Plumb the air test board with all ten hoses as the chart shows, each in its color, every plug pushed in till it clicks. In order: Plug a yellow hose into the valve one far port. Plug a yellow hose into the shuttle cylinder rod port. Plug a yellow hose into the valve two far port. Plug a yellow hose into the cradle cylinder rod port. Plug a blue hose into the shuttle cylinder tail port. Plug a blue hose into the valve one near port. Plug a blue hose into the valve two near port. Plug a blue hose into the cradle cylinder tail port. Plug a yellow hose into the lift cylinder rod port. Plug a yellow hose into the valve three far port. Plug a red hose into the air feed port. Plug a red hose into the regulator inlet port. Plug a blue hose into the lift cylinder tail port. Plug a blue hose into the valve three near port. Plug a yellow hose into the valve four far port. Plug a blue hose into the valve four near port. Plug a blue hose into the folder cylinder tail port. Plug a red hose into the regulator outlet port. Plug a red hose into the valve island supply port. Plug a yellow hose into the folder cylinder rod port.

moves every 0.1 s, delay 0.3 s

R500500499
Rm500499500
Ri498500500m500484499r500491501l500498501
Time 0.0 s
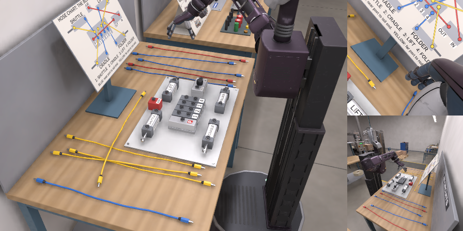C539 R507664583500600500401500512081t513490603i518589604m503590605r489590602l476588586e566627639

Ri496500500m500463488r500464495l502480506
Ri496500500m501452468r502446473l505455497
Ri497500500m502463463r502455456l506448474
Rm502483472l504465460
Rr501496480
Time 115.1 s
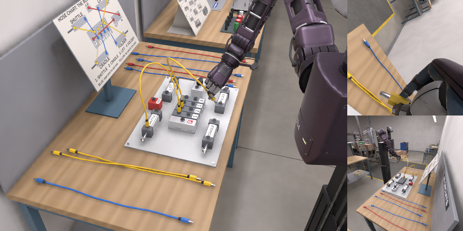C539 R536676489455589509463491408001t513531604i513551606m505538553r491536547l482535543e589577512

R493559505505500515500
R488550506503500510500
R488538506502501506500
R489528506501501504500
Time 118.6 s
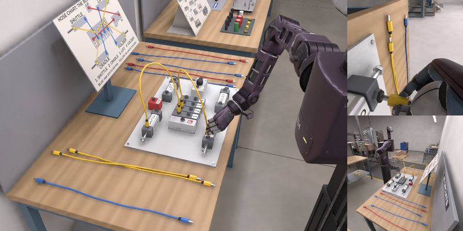C539 R533718494429568518469493405001t513531604i516551606m505538552r491536547l482535543e592627519

Rt505527486i505471485
Rt504521491i504478490m500500499
Rt503515495i503484494
hold
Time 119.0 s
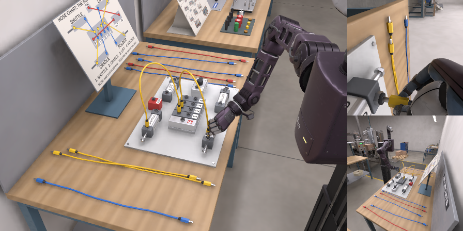C539 R533719494429568518469493405001t511531604i513551606m505538553r491536547l482535543e592627519

Ri503483494
R501502501m500500501
R502506502
R502509501t503517493i503481493
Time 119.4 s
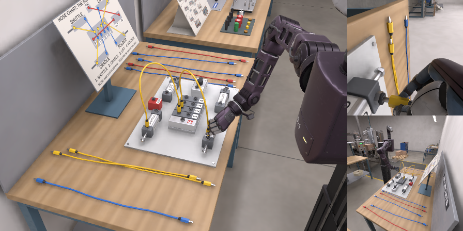C539 R533719494429568518469493405002t511530605i514551606m505538552r491536547l482535543e592627519

R501512500t504520492i504478491
R500512501501500499500t505523490i505475489
R500513501t506525488i506472486
R500509501t506528486i506469484
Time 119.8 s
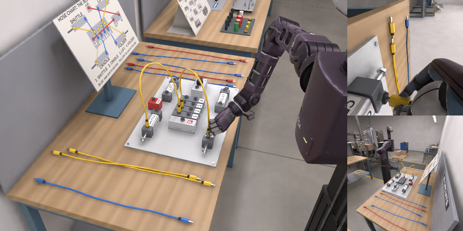C539 R534720495428567518469492405001t510531604i513552606m506538553r491536547l482535543e592629518

Rt507530484i507466482
hold
hold
hold
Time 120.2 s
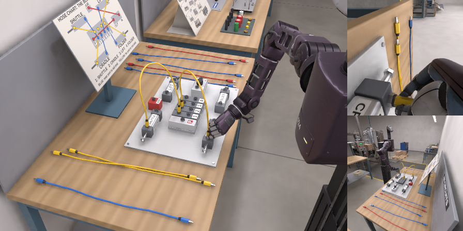C539 R534723494428567518469493405000t509533604i513552606m506538553r491536547l482535543e592631517

hold
hold
hold
hold
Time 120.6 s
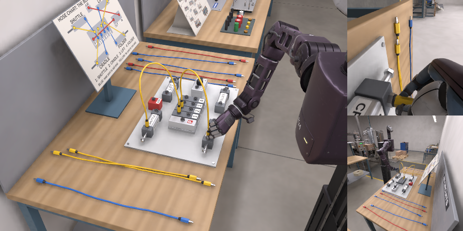C539 R534723495428567518469493405000t509533604i513553606m506538553r491536547l482535543e592631517

R499504501e505504499
Re508505499
hold
R500502499t506522489i505472487m500500501r500499501l500500501e506502499
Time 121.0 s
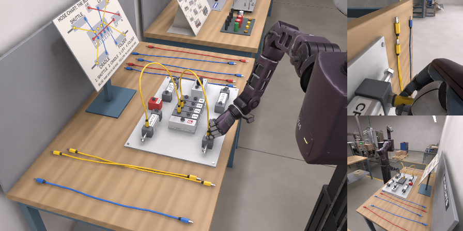C539 R534723495428567518469493405000t509533604i513553606m506538553r491536547l482535543e592632517

R501499498t504505497i502488495m500499503r500498505l500499503
R501499497t503492501i500501499m500497507r500499505l501497505
Rt503490501i499504499m500499507r500499504l500498504
R501499498t503490501l500499503
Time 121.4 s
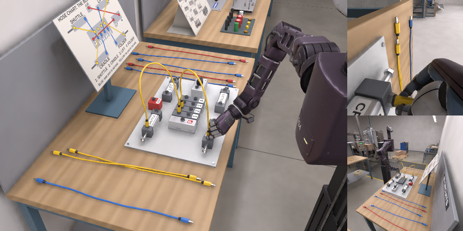C539 R534723494428567518469493405000t509533604i513553606m506538553r492536548l482535543e595632517

Ri500503500m500501503r500500502l500500503
R502495498t500498500i500501500r500500502
R506492497
R509487496i500499500m500500501r500500501
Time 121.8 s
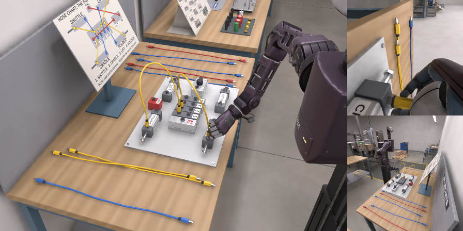C539 R534723494429568519469493405011t513523605i512556605m506537560r492534552l482533548e595632517

R512483496r500500501
R515474494
R517465490r500499501
R517455484499500501500
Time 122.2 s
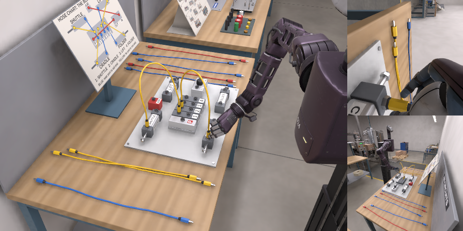C539 R537719493429568519469493405012t513522604i513557605m506537562r492534554l482533550e595626519

R514448479498499503500
R502446475493497510500
R487450472488495516500
R471462468486493514500
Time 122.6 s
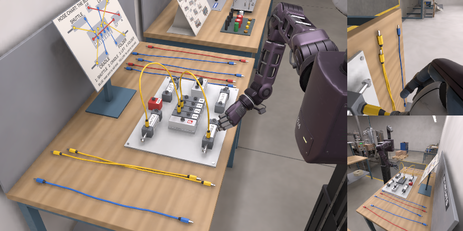C539 R544704489428567518469492405012t513522604i513556605m506537562r492534555l482533550e591608520

R459475464487491507500
R453488459491491496500
R453494454494492485500
R459498452497494477500
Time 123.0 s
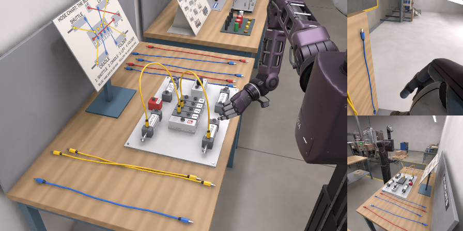C539 R537686477418557504478474406012t513522604i513556605m506537562r492534555l482533550e590604520

R467499454499496473500
R472501453501497471500
R475503451501497469500
R476506450501498468500
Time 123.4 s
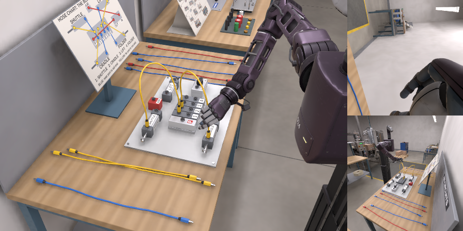C539 R520684459432573491481471406012t512522604i513556605m506537562r492534556l482533550e590619520

R477510449502498467500
R479516450503499467500
R482522451502499468500
R485530453502499468500
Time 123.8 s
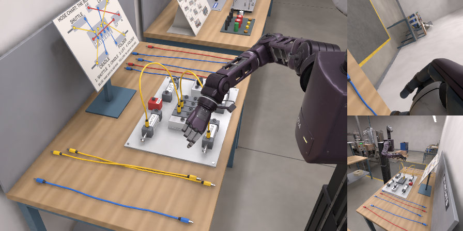C539 R511687440469595490474482405012t512522604i513556605m506537562r492534556l482533550e575650507

R487539457502500469500e450512450
R488548465502500472500e457504455
R489555476502501478500e469506457
R493554485501501486500
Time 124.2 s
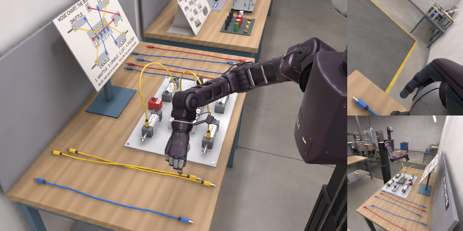C539 R505698421515599492471497404012t512522604i513556605m506537562r492534556l482533550e551661486

R497548492501501493500
R500539497
R501530499
R501519500
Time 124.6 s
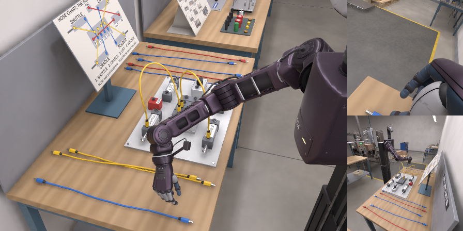C539 R501718412542590494471507405012t512522604i513556605m506537562r492534556l482533550e542664470

hold
R500502499
hold
hold
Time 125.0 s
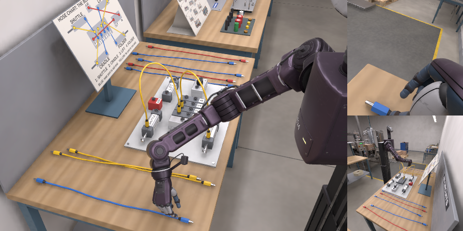C539 R501729412543590494471507405012t512522604i513556605m506537562r492534556l482533550e542667466

R505507498t500498500i500502500
R509514497
R512518495
R512518495
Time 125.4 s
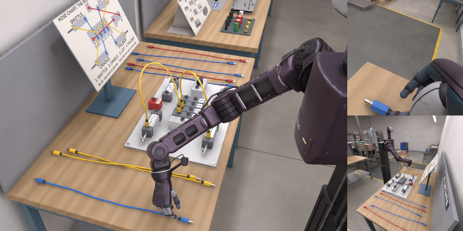C539 R502730412542590494471507405012t512522604i513556605m506537562r492534556l482533550e543667466

R511517496
R508515498500501500500
R505509499
hold
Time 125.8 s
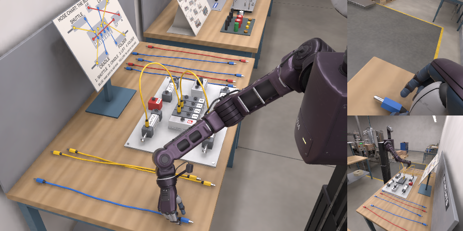C539 R506738410543590494471507405015t512520605i513558605m506537562r492534556l482533550e545670463

Ri499503501
hold
Ri499504501
Rt500506500i499499501
Ri500498501
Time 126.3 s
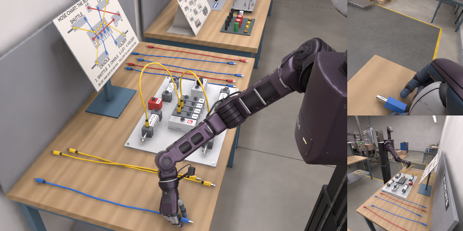C539 R506738410542591492470506405014t512520604i513556604m506537562r492534556l482533550e546670463

hold
Rt500505500i500497501
Rt500504500i500496500
Rt500505500i500496500
Rt500501500i500494500
